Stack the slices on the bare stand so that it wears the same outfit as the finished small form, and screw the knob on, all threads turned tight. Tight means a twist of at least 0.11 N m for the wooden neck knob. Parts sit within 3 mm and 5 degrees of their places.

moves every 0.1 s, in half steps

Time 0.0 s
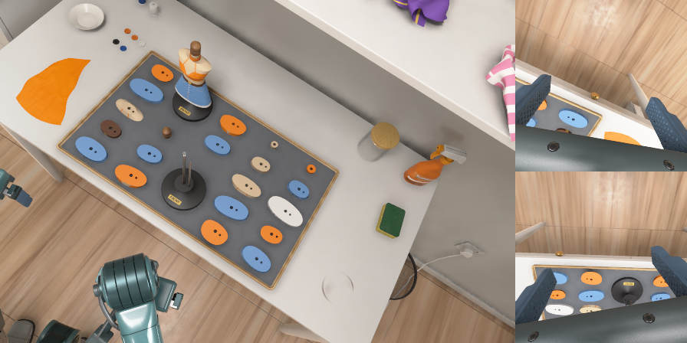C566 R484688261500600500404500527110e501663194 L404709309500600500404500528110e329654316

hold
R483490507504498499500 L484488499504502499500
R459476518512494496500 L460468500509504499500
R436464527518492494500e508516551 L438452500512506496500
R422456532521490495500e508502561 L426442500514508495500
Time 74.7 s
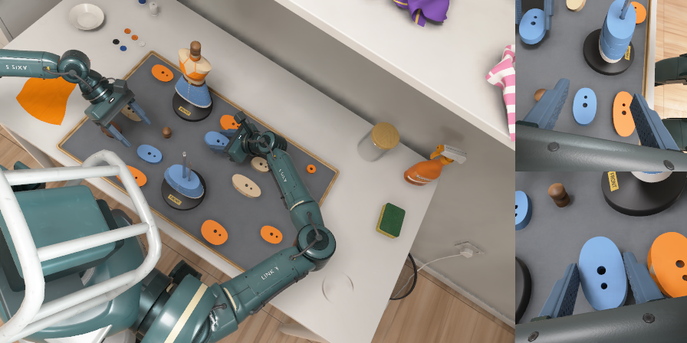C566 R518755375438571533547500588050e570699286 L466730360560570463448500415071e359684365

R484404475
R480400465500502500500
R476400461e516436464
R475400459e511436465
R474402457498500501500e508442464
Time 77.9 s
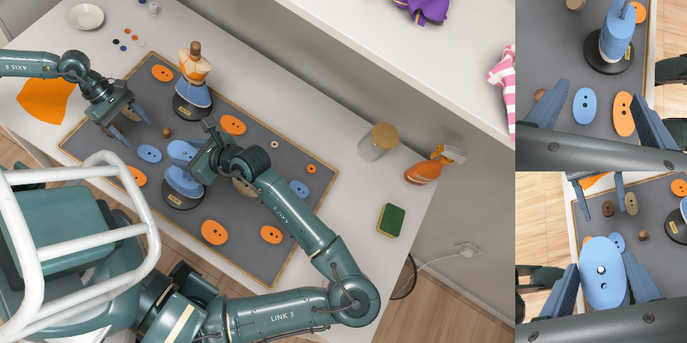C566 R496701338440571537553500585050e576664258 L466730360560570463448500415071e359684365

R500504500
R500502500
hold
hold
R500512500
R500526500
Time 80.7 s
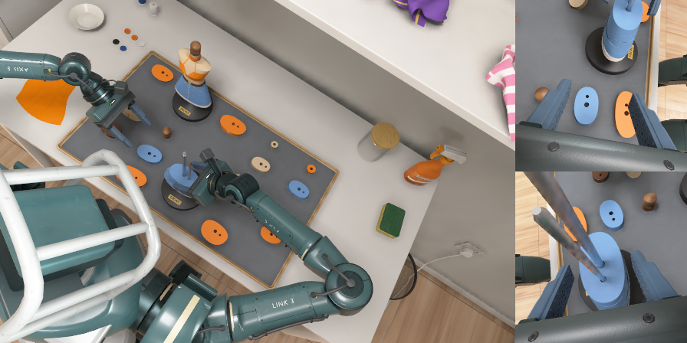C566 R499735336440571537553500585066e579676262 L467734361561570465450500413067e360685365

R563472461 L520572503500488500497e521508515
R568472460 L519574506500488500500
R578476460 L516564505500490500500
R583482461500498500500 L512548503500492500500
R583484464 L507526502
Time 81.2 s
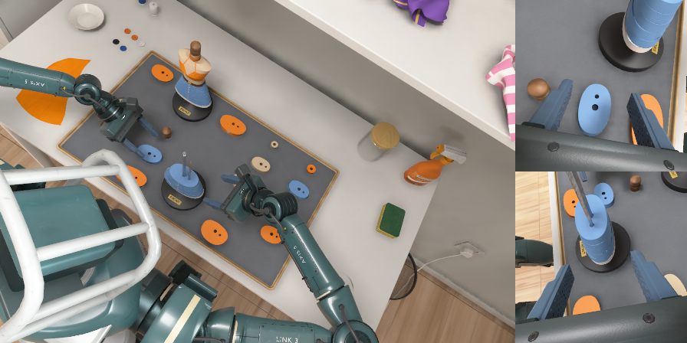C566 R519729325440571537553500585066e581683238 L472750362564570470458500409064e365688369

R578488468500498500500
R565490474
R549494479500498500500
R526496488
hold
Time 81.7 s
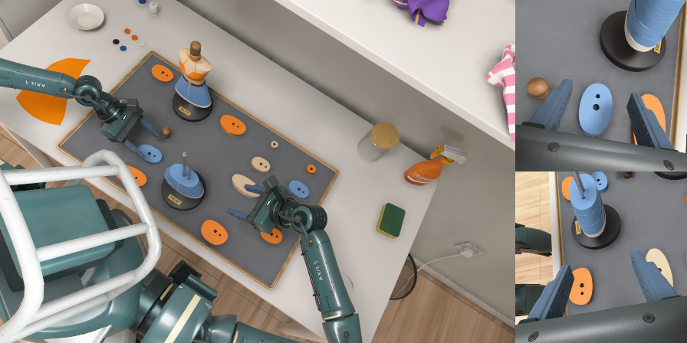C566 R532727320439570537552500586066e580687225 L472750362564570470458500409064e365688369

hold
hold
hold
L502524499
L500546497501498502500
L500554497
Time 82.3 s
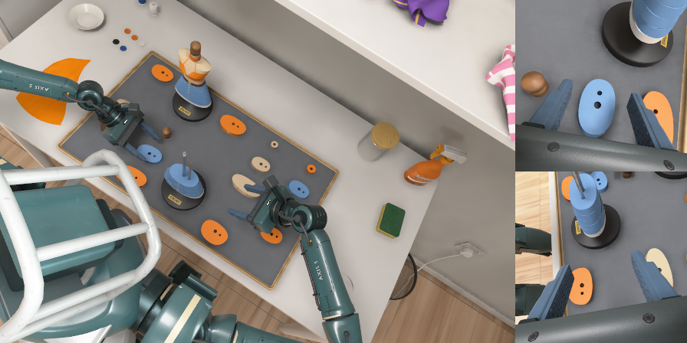C566 R532727320439571537552500586066e580687226 L472756362564571471459500409064e366689370

L500546497
L500538497
L499528498
L500516500
hold
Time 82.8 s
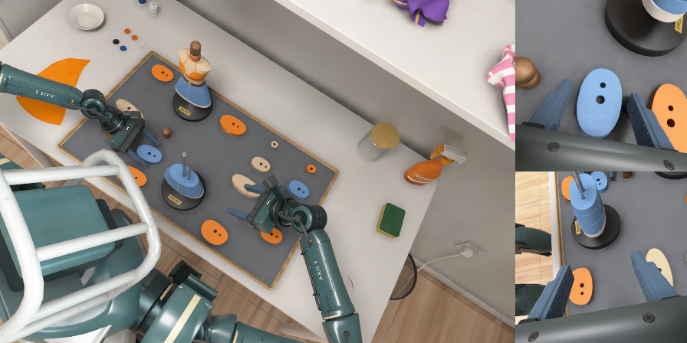C566 R532727320439571537552500586066e580687226 L472764361564571471459500409064e368693371

L500500500
hold
L500500500500500500496
L500500500
L500500500500500500496
hold
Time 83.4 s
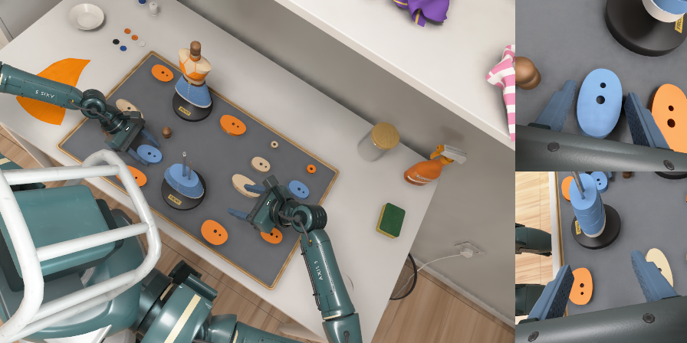C566 R532727320439571537552500586066e580687226 L472764361564571471459500409057e368693371

L500500500500500500496
hold
L500500500500500500496
hold
L500500500500500500496
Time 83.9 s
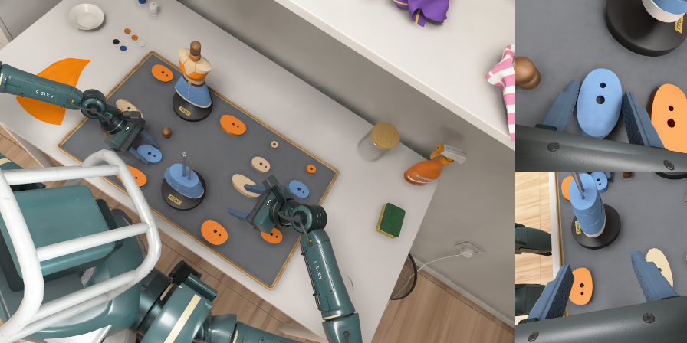C566 R532727320439571537552500586066e580687226 L472764361564571471459500409049e368693371

hold
hold
L500500500500500500506
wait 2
Re500502500 L500466500e495482496
L503432498e487466492
R500500500e498490501 L507408492500502500500
Re500494503 L512402489
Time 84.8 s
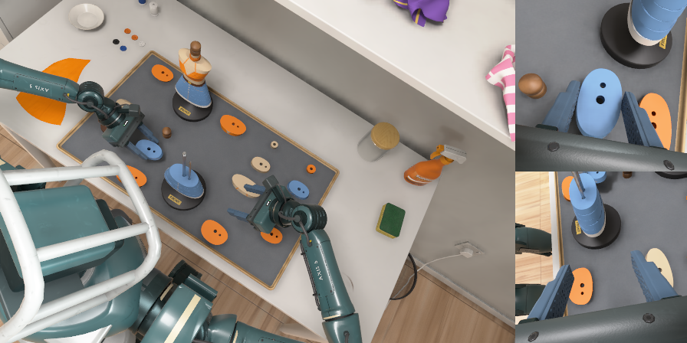C566 R532727320439570537552500586066e580686226 L472752360564571471458500409049e366687370

L517396485499502498500
L521394482499502498500
L522394479500504500500
L522394479500504500500
L523394478e520456500
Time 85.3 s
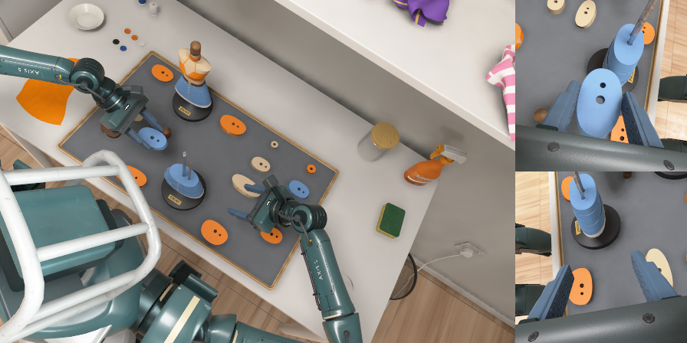C566 R532727320439571537552500586066e580686226 L477723356563571469456500410049e367678369

L525394477499504498500e524450499
L530396473e530448500
L535402467500504500500e538448502
L546414459500506500500e552448504
L554432448499508498500e562450504
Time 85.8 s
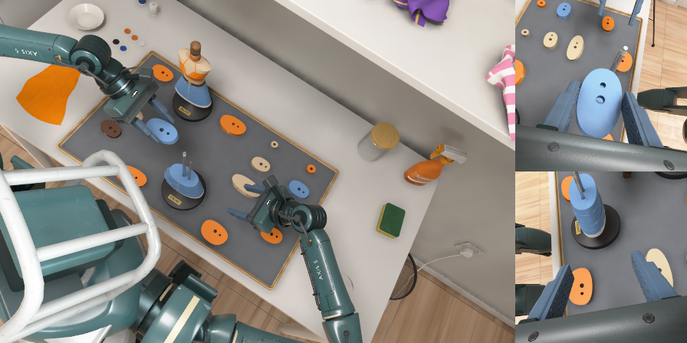C566 R532727320439571537552500586066e580686226 L486697347562571467453500412049e377664370

L559462445499508498500
L555490447500508500500
L539512462
L520522480499502498500
R500500500 L507518492
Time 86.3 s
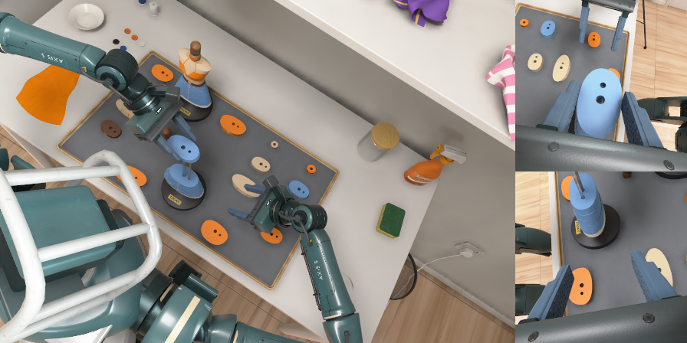C566 R532727320439571537552500586066e580686226 L498695336560571463448500415049e391657371

L502508499
hold
hold
hold
L502500499
hold
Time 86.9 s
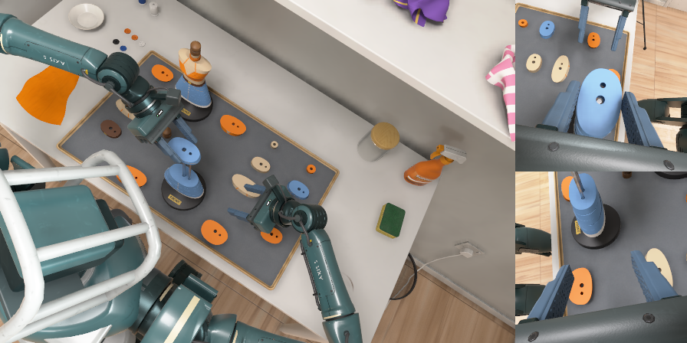C566 R532727320439571537552500586066e580686226 L498696335560571463448500415049e391658371

L500504497500502500500
L502510499
L500512500
L500512500
L500512500
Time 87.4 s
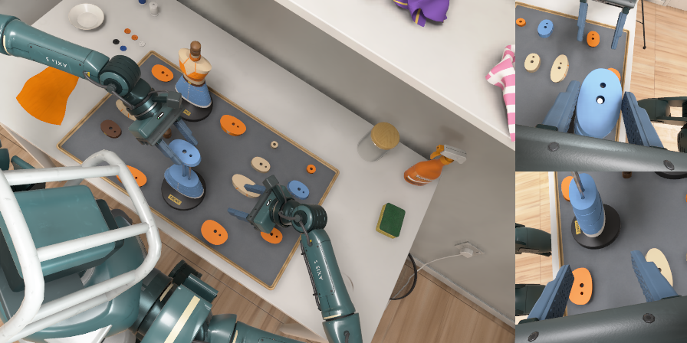C566 R532727320439571537552500586066e580686226 L498698335560570462447500415049e391658372

L500512500
L500512500
L500510500
L500506500
hold
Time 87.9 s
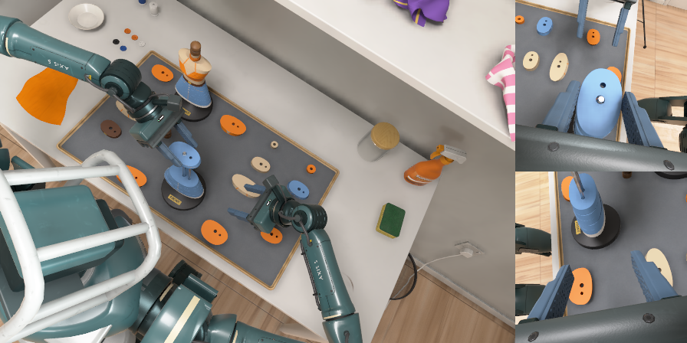C566 R532727320439571537552500586066e580686226 L498701335560570462447500415049e392659372

hold
L500516500
L500532500
L500546500
L499558498e506510505
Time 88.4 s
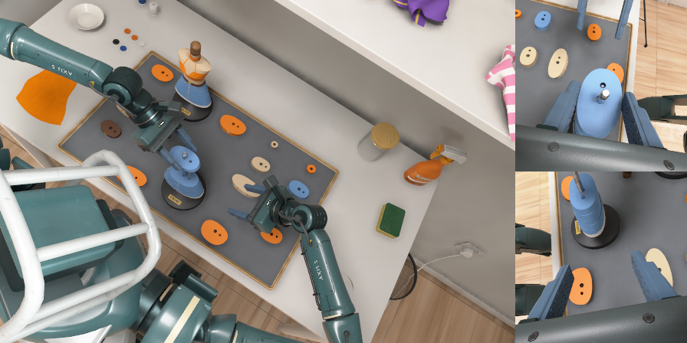C566 R532727320439571537552500586066e580686226 L498708335560570462447500415049e392661373

L500578500
L500592500
L498590501
L497578500
L499558498
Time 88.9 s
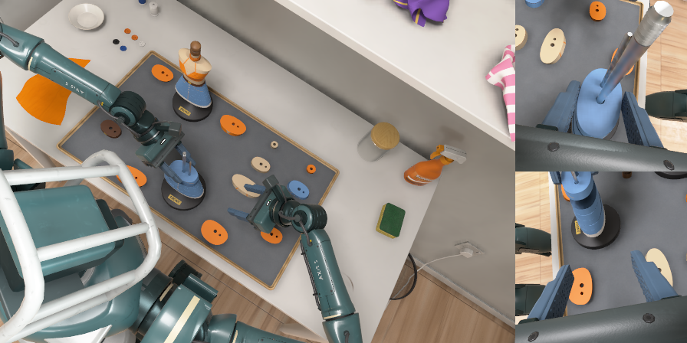C566 R532727320439571537552500586066e580686226 L498730335560570462447500415049e396668376

L500540500
L500520500
hold
hold
L500502500501500502516
hold
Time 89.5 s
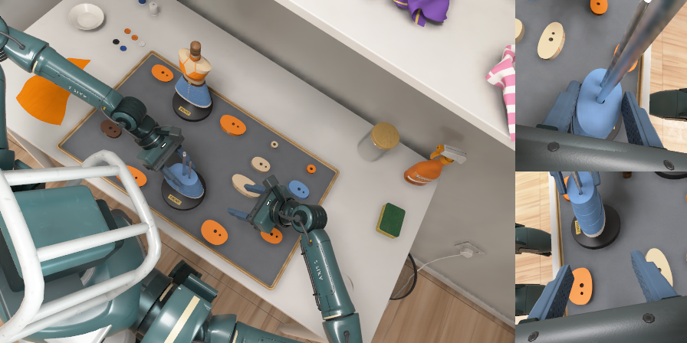C566 R532727320439571537552500586066e580686226 L498734335560571463447500415050e398669377

hold
hold
hold
hold
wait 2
R528514514500500500496 L476488515
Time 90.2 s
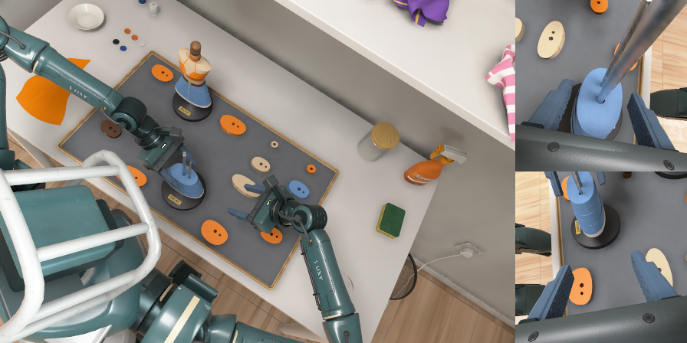C566 R532727320439571537552500586066e580686226 L498734335560571463447500415065e398669377

R557526527500502500500 L452476530
R579536537 L438470540e408518486
R587540541500502500500 L433472544e407520479
R592544541 L430476554500500500500e408528473
R594542543500504500500 L428482560e410534469
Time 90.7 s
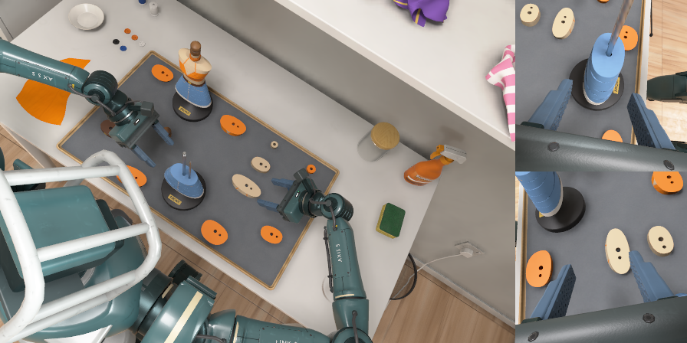C566 R555738331440570537553500585062e581687234 L481726348560571463448500415065e375674373

R592542541 L431486561500498500500e421532466
R592542541500504497500 L437488556e436524467
R590540541 L447492546
R582538537500504500500 L462494536
R567532530 L480498520
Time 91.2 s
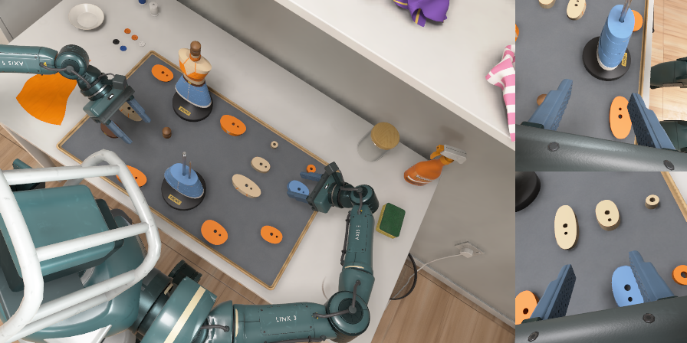C566 R577748341441570539555501583062e582691250 L466724360561570464448501414065e360681365

R549524523 L493498508
R528512514
hold
hold
hold
R500524500
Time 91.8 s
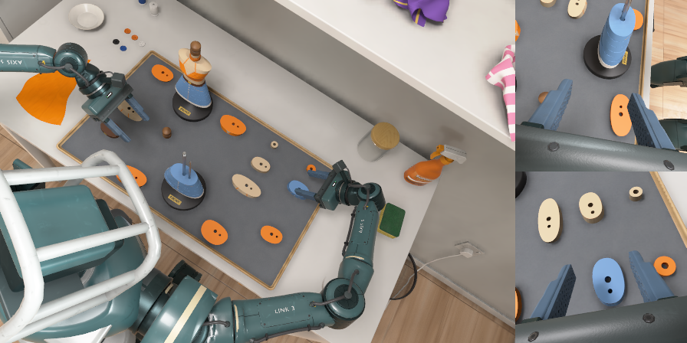C566 R582750343441571539555500583062e581693257 L466723360561571464448500414065e359681364

R500548500502498499500
R500554500e497518512
R500548500
R500538500
R500530500
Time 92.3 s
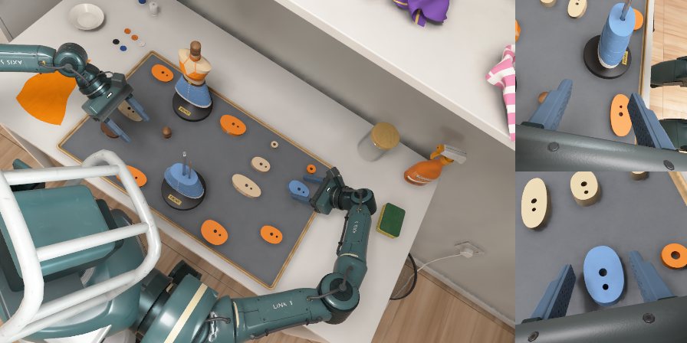C566 R582762343441571539555500584062e581698260 L466724360561571464448500414065e359681364

R500516500
hold
hold
hold
R500500500500500500496
hold
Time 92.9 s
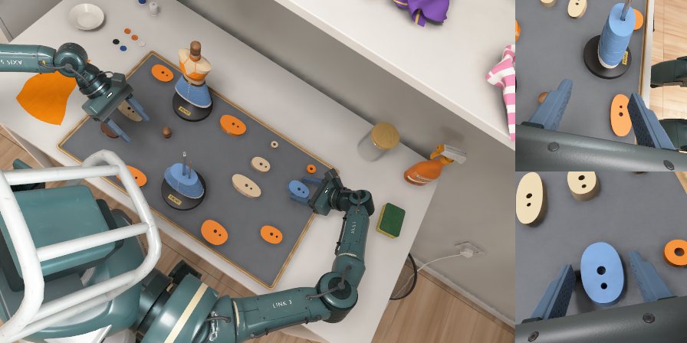C566 R582764343441571539555499584060e581699260 L466724360561571464448500414065e359681364

R500500500500500500496
hold
R500500500500500500496
hold
R500500500500500500496
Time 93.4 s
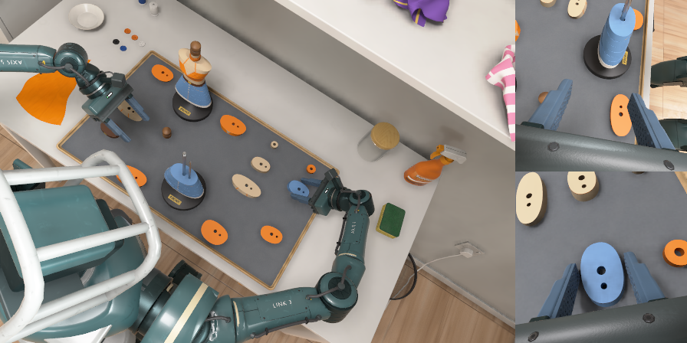C566 R582764343441571539555499584052e581699260 L466724360561571464448500414065e359681364

hold
R500500500500500500496
hold
hold
R497468500
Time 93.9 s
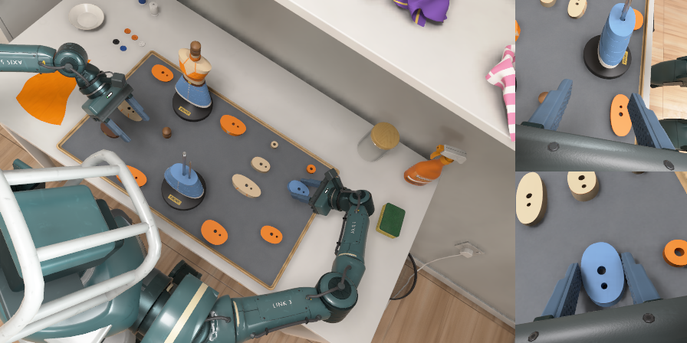C566 R582764343441571539555500584047e581699260 L466724360561571464448500414065e359681364

R493436500500500500496
R477416499
R458416496
R439418495498498501500e503456463
R428422496e501458467
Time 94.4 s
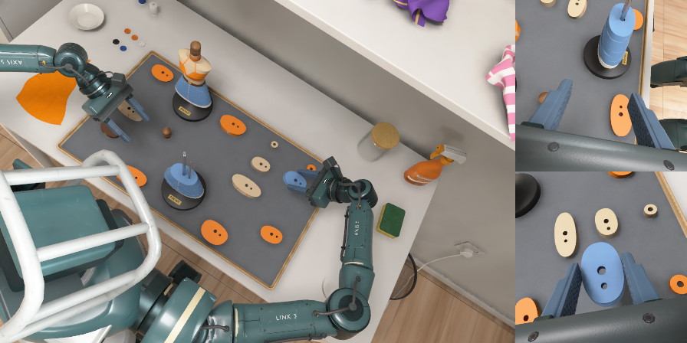C566 R572743343441571539554500584046e582690252 L466723360561571464448500415065e359681364

R425424496
R425424496
R425424496
R425424496500498500500
R425424496
